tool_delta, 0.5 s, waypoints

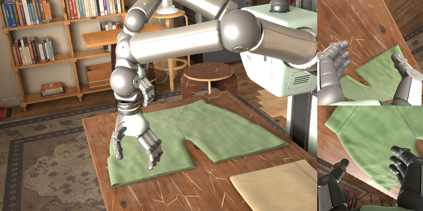R -133 586 1372, 3 100 -1, 89 -3 -45, 91, tips 0 -57 145, 23 52 146, 0 52 146, -23 52 146. L -108 580 942, 3 100 0, -89 3 45, 92, tips 0 58 145, 23 -52 147, 0 -52 147, -23 -52 147. Base. Camera 1509, -3 41 91, 100 8 0

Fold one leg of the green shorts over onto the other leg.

R531450529500501465484t500508500i500492500m500492500r500492500 L478546529501499466484t500492500i500508500m500508500r500508500 B500500500
